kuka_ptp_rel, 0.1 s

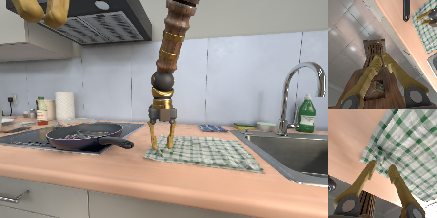R joints 137 4 -14 98 11 -38 8, 478 -341 942, 0 0 -100, -50 -87 0, 32. L joints 120 6 102 90 -66 -97 102, 363 -63 1193, 9 -10 -99, 21 -97 12, 3. Torso joints 390. Camera 157 -61 1098, 74 -66 -9, -67 -75 1

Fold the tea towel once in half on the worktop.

R: PTP_REL {A1 -0.76, A2 0.07, A3 0.14, A4 -0.14, A5 0.16, A6 0.57, A7 0.20}
L: PTP_REL {A1 0.01, A2 0.04, A3 0.01, A4 0.06, A5 0.01, A6 0.01, A7 0.02}
L: GRIP(6.5)
